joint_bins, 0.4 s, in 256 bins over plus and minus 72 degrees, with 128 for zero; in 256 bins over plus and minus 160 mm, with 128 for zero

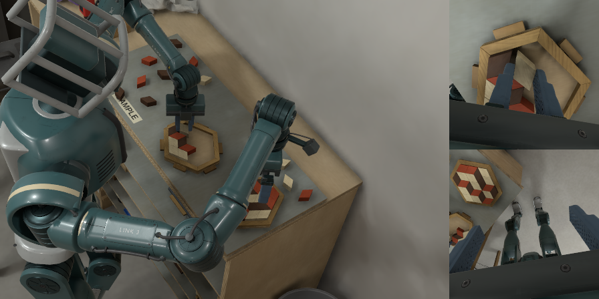R joints 104 19 -75 80 -80 111 -115, 476 -69 396, 0 0 -100, 0 -100 0, 110. L joints 22 84 -53 127 -115 70 -38, 287 353 57, 0 1 -100, 99 11 0, 26. Torso joints 502. Base. Camera 319 -927 1527, 5 63 -77, 100 3 8

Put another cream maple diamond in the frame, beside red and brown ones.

128 128 128 128 128 128 128 255 127 129 127 130 126 127 130 48 128 128 128 128
